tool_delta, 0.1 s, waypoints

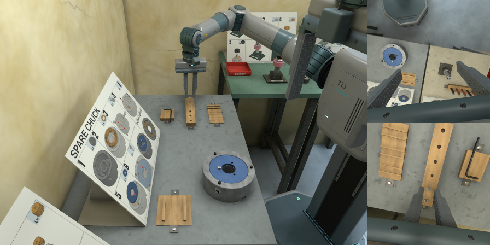R 27 586 1007, 0 100 0, -100 0 -9, 24. L 221 233 343, 0 100 0, 32 0 -95, 128. Base. Camera 648, 0 59 80, 100 0 0

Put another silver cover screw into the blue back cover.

R499500502500500500500 L500501500500500500500 B500500500
